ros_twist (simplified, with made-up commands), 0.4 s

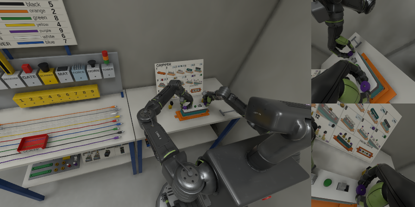R 517 -220 96, -2 0 -100, 95 -31 -2, 21, tips 15 28 124, 24 63 125, 6 64 125, -10 40 66, -21 39 59. L 519 -48 96, 0 1 -100, 13 99 1, 21, tips 15 -28 124, 24 -64 125, 6 -64 125, -10 -40 65, -22 -39 59. Base. Camera -40 387 815, 65 -24 -72, -29 -96 7

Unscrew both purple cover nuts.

right_twist: {linear: {x: -0.001, y: 0.001, z: 0.000}, angular: {x: 0.02, y: 0.01, z: 1.50}}
right_gripper: {position: 0.004}
right_thumb: {thumb_x: 0.001, thumb_y: 0.016, thumb_z: -0.005}
right_index: {index_x: 0.000, index_y: -0.004, index_z: -0.001}
right_middle: {middle_x: 0.000, middle_y: -0.005, middle_z: -0.001}
right_ring: {ring_x: 0.000, ring_y: 0.000, ring_z: -0.009}
right_little: {little_x: 0.002, little_y: 0.003, little_z: -0.009}
left_twist: {linear: {x: 0.001, y: -0.001, z: 0.002}, angular: {x: -0.01, y: -0.01, z: 1.50}}
left_gripper: {position: 0.005}
left_thumb: {thumb_x: 0.000, thumb_y: -0.009, thumb_z: -0.002}
left_index: {index_x: -0.001, index_y: 0.007, index_z: -0.001}
left_middle: {middle_x: -0.001, middle_y: 0.007, middle_z: -0.002}
left_ring: {ring_x: 0.000, ring_y: 0.000, ring_z: -0.007}
left_little: {little_x: 0.002, little_y: -0.001, little_z: -0.007}
cmd_vel: {linear: {x: 0.000, y: 0.000}, angular: {z: 0.000}}
